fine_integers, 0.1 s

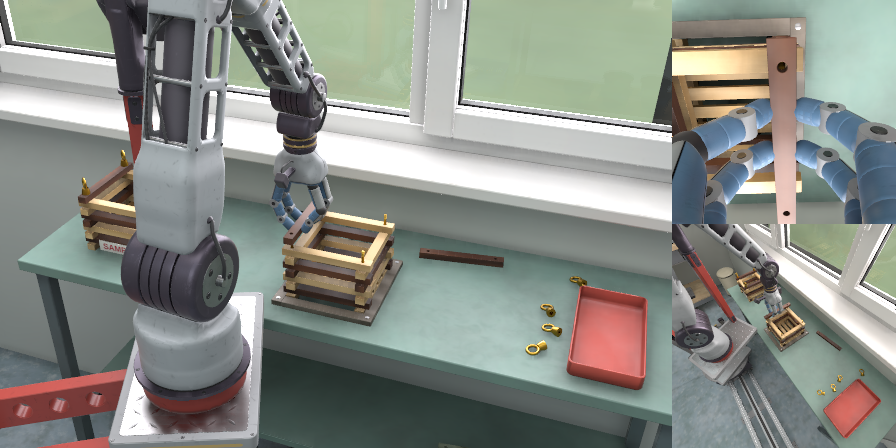R 486 319 862, 0 1 -100, -92 40 0, 12, tips 18 -14 146, 18 14 145, -18 14 146, -18 -14 146. Base. Camera 484 -894 1584, 5 86 -52, 100 -5 0
48624,31879,86244,-17205,26255,115,1212,1828,-1389,14563,1842,1423,14543,-1842,1422,14571,-1842,-1385,14586,0,0,0

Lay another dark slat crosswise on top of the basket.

48624,31879,85344,-17202,26249,121,0,1828,207,13859,1842,-833,13481,-1842,-921,13509,-1842,1000,13392,-21,13,-1
